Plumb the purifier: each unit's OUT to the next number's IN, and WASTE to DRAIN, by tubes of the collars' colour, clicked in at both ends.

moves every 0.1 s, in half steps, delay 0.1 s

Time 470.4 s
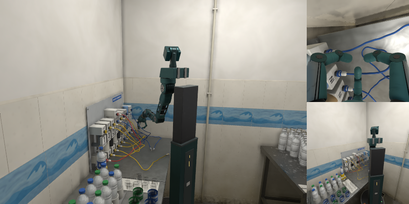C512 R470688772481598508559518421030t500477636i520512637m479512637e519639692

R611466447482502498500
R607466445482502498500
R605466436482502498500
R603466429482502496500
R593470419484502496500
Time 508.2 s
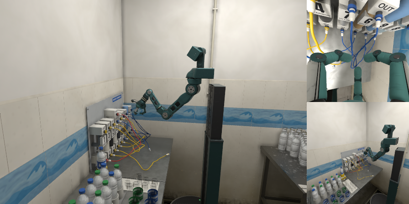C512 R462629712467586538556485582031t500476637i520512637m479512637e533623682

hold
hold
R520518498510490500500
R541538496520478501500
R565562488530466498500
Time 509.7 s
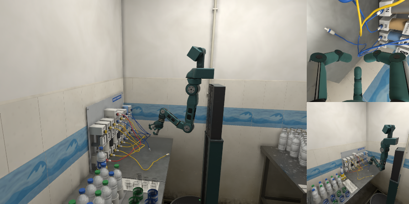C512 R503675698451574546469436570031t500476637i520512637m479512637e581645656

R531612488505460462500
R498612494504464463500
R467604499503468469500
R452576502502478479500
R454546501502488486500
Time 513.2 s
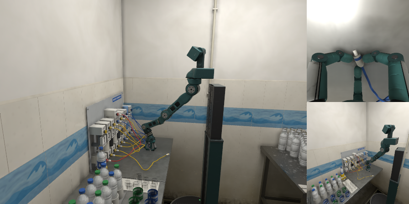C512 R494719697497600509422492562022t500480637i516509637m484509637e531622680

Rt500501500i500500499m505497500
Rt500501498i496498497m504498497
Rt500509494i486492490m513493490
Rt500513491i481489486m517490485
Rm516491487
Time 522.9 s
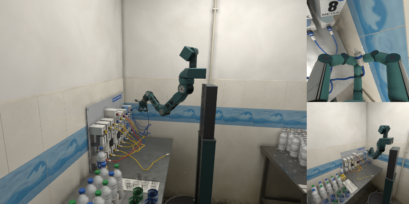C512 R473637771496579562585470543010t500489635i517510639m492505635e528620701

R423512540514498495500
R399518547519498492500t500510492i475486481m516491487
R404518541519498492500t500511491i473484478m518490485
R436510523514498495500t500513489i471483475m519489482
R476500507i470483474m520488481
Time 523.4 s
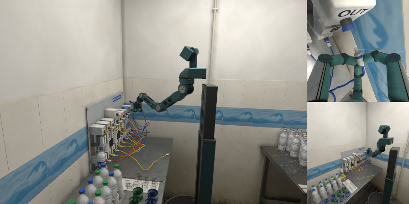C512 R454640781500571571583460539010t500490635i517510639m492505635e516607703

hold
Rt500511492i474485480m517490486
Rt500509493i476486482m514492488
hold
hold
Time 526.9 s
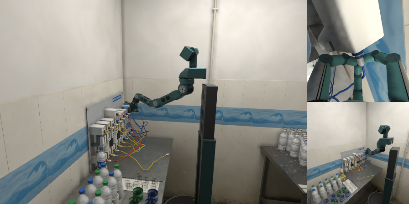C512 R447640782498570572582460541008t500491634i517510639m493504634e512602705

hold
R507498500
Ri470483474m519489482
R506498501t500507493i476486481m512493488
R504498499t500495500i491495492m499501498
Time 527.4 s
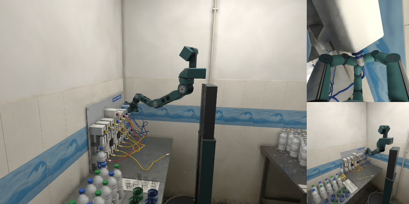C512 R447640782498570572582460541008t500491634i517510639m493504634e512602705

R503498500t500487503i501501497m488507502
R504498502t500486503i503502497m486508502
R506496501t500489502m486508503
R506496501t500496500i502501498m489506503
R503494500i501500500m492505502
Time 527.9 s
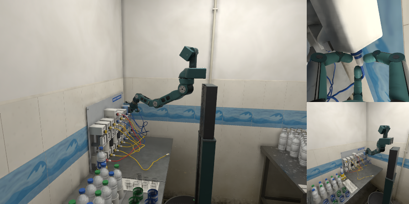C512 R448640782498570572582460541030t500476637i520512636m481511636e512601705

R504492499t500501500
R507488493
R513482484m497502501
R521476475m498501501
R525474473
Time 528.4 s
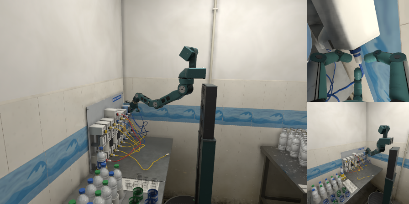C512 R449637780498570572582460541034t500477637i521512636m475514637e514605703

R518484480m503499500
R504496492500500500500m504498499
Rm504498499
hold
hold
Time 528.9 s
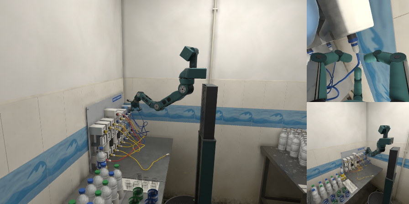C512 R451635777498570572582460541032t500477637i521512636m479512637e515608702

hold
R502496499
hold
hold
hold
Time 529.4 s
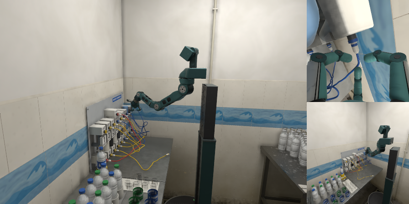C512 R451634777498570572582460541031t500477637i521512636m479512637e515607702

R528496495502492499500
R561492486506482498500
R596492473513470491500
R613492462520460483500
R613502452527454476500
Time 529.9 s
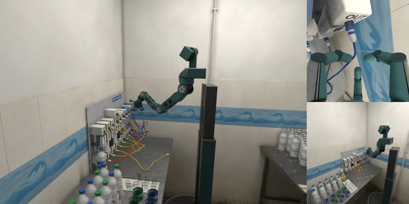C512 R464633773489565575573454550031t500477637i521512636m479512637e527622698

R597510446530452469500
R578522445531452464500
R562528446531452461500
R553534443528452460500
R549536441527452459500
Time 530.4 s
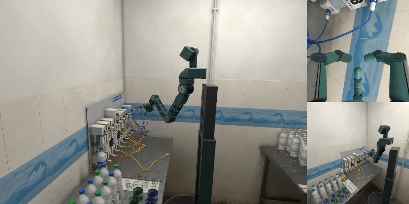C512 R485637760472551582531425558031t500477637i521512636m479512637e543636683

R545540439526450460500
R543544436523450459500
R540546432520452459500
R537548432519452457500
R536552430516450457500
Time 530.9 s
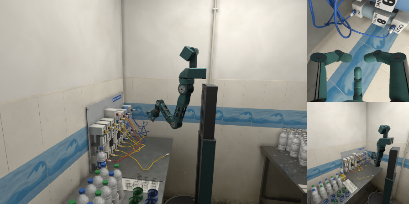C512 R496647743454548575478412543031t500477637i521512636m479512637e557643667

R536554430512448455500
R535554431509450454500
R530554432508450455500
R529558433505450455500
R527558437502450454500
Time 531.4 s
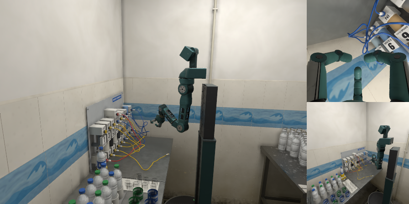C512 R504662724446562557432428514031t500477637i521512636m479512637e568645656

R526558440499450454500
R526558443499450454500
R525560445498450455500
R521556451496452456500
R517544461496460463500
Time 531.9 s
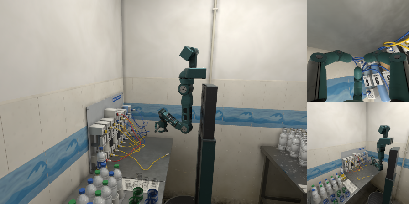C512 R511677709455583533411460478031t500477637i521512636m479512637e574645652

R510530473497472475500
R505516487498486487500
hold
hold
hold
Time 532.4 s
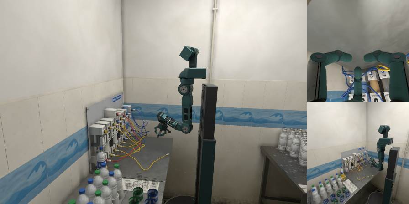C512 R513683704464590525410474464031t500477637i521512636m479512637e574645653

hold
hold
R498502501
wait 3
B499500504
B494500516
B486500534
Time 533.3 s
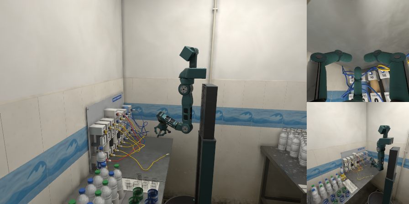C512 R513683703464590524411474463031t500477637i521512636m479512637e575645653

R502498499 B479499552
B475499564
B472498570
R502500499 B472498569
R498500501500498500500 B474498564
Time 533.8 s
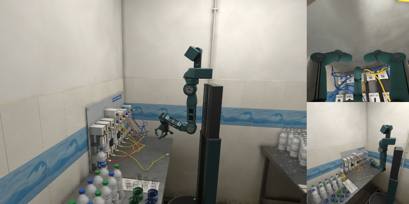C512 R517683687460590517420474446031t500477637i521512636m479512637e588645650

R496502501 B478499554
B484499539
B492500521
hold
R498502501500502500500
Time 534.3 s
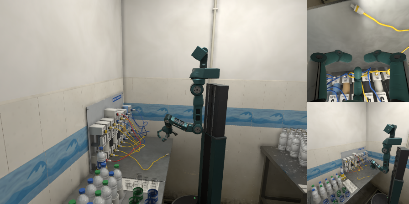C512 R521683676457590510429474434031t500477637i521512636m479512637e595645650

hold
hold
hold
hold
R498500499
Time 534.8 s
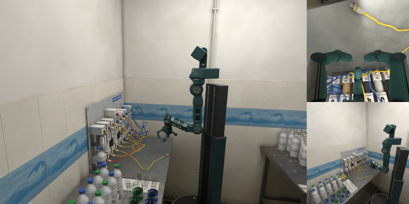C512 R521683677457590511429474435031t500477637i521512636m479512637e595645650

hold
hold
hold
R509510494502490491500
R515524486503478481500
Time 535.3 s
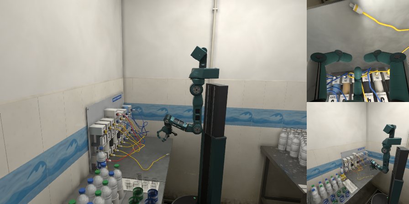C512 R521683677458590511429474435031t500477637i521512636m479512637e595645650

R521538478506466469500
R525544477508458461500
R527550476509454456500
R527552478507456457500
R526556483507456457500
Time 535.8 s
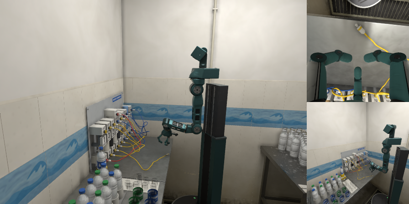C512 R527694671485599506450498413031t500477637i521512636m479512637e592645651

R522556488507458459500
R517550493507464465500
R512536497506476476500
R508520498503488487500
R502506499
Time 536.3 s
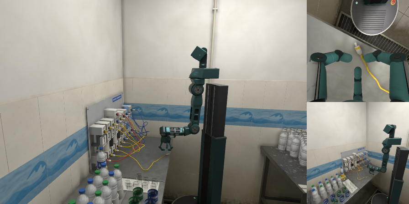C512 R533706669513598511480514403031t500477637i521512636m479512637e587645651

hold
hold
R501516502501500502500
R501532504
R502540506
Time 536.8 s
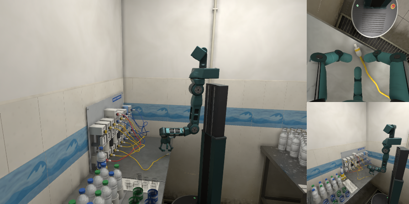C512 R533709669513598512481514403031t500477637i521512636m479512637e587645651

R500538506
R499536504
R501532502
R501524502
R500516500
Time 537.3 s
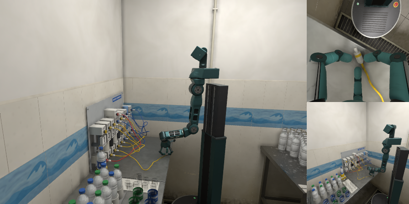C512 R533718670513598512481514403031t500477637i521512636m479512637e585645650

R500508500
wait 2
R500500500
Rt500502500i498499500m502499500
Rt500504500i496498500m504498500
R500502500t500504500i496498500
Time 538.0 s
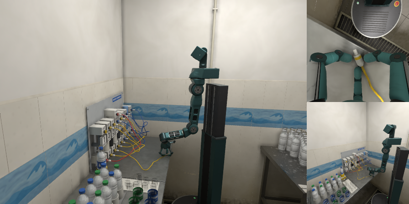C512 R533719670513599512481514403029t500478637i520511636m480511636e585645650

Rt500504500i496498500m504498500
Rt500504500i496498500m504498500
Rt500504500i496498500m504498501
Rt500499500i501500500m504498501
Rm504497500
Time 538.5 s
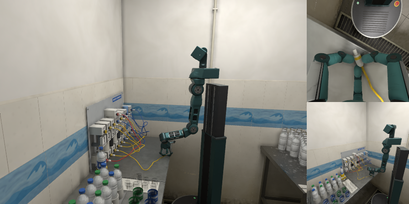C512 R533720670513599512481514403019t500483637i516509637m485508637e585645650

Rt500504498i494497497m504497497
Rt500511493i485491490m512493490
Rt500517488i478487482m518489482
Rt500517487i476486479m520489481
Rm518490484
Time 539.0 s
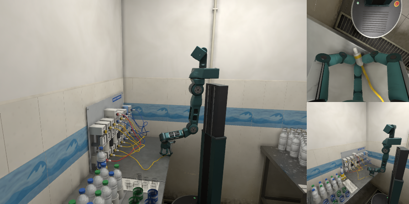C512 R533720670513599512481514403011t500488635i516509636m491505633e585645650

Rt500511492i479488485m514492489
R500502500t500509494i481489488m512493492
Rm512493491
Rt500510493i480488487
R500502500
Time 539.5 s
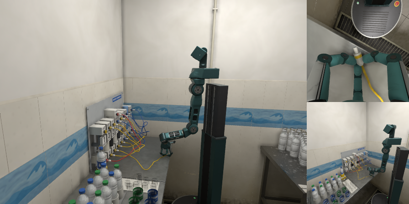C512 R533720670513599512481514403011t500489635i517510637m491505634e585645650

hold
hold
Rm513492489
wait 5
R500502500
hold
Rt500511491i478487484
Rt500513490i476486482m516491486
Rt500514488i474485479m518490484
R500498500501502502500t500515488i473485478m519489483
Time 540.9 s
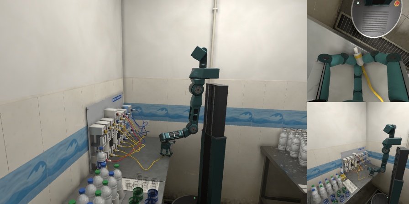C512 R533720670512599512481514403010t500489635i517510637m492505634e585645650

R497478495499510511500
R490454486496520522500t500513490i475485481m517490485
R485432475493532535500t500509493i478487486m513493490
R480422466489540544500
R477422461484544548500t500511491i476486482m515491487
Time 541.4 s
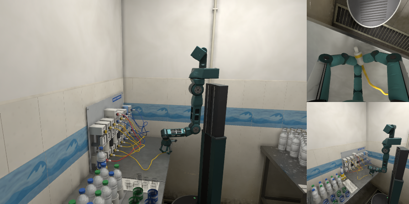C512 R530708665491599507459503409010t500490635i517510638m492504634e593645651

R472430458482544548500t500513489i473485479m517490484
R468438457482544548500t500515488i472484476m519489482
R465442454480544549500
R465444454480544547500
R467444453480546547500i471483476
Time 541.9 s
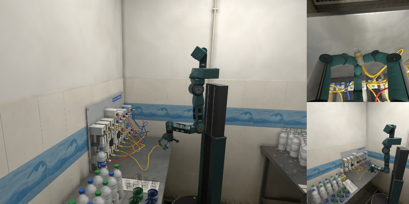C512 R520691654452587503434466433008t500491635i517510638m493504634e601644653

R471442452479548545500t500513489i473484479m517490484
R476440450478548543500i472484478m518490483
R485440452478548541500m517490484
R493440452476550542500t500512491i474485481m515491486
R502440454472550541500t500512490i474485480m516491485
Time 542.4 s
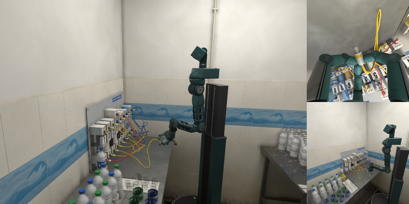C512 R514675642426565517433431472009t500491635i517510638m493504634e601644657

R506440455469550537500t500512491i474485481m515491486
R514440459466548534500t500512490i474485480m516491485
R514438461463548531500t500510492i477486483m513493488
R510438462458548530500i476486482m514492487
R500436461456546528500i476486483m513492488
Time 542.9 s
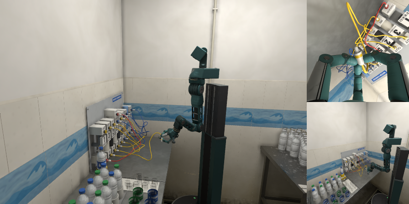C512 R517659631420549533456413522009t500491635i517510638m493504635e597644658

R480436456455546525500t500511491i475485481m515491486
R459436447454546521500t500513489i473484478m517490484
R439436434455546518500t500510492i476486483m513492488
R424436425457546516500
R415436423458544511500
